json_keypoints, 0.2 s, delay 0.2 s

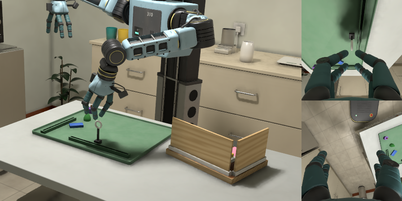R 432 -196 294, 0 0 -100, 0 100 0, 112, tips 19 -66 131, 19 66 131, -19 66 131, -19 -66 131. L 559 306 115, 11 -29 -95, 93 36 0, 14, tips 19 15 131, 19 -15 131, -19 -16 131, -19 15 131. Base. Camera 1240 1401 577, -61 -73 -31, -78 63 6
{"right": {"points": [432.3, -196.1, 414.4, 432.0, -262.1, 294.4, 432.1, -130.4, 294.3], "thumb": [18.6, -65.9, 131.2], "index": [18.6, 65.7, 131.2], "middle": [-18.6, 65.7, 131.2], "ring": [-18.6, -65.7, 131.2]}, "left": {"points": [545.5, 340.9, 229.4, 575.1, 312.6, 115.3, 543.1, 300.2, 115.2], "thumb": [18.9, 15.2, 130.9], "index": [18.6, -15.4, 130.7], "middle": [-18.6, -15.5, 131.0], "ring": [-18.6, 15.1, 131.1]}, "base": [0.0, 0.0, 0.000]}

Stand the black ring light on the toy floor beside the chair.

{"right": {"points": [432.5, -196.3, 414.3, 432.2, -262.2, 294.3, 432.2, -130.5, 294.3]}, "left": {"points": [544.9, 341.7, 164.0, 569.7, 311.9, 49.9, 549.0, 303.3, 49.9], "thumb": [18.9, 11.7, 129.4], "index": [18.6, -9.9, 128.7], "middle": [-18.6, -9.5, 129.0], "ring": [-18.6, 8.7, 129.1]}}
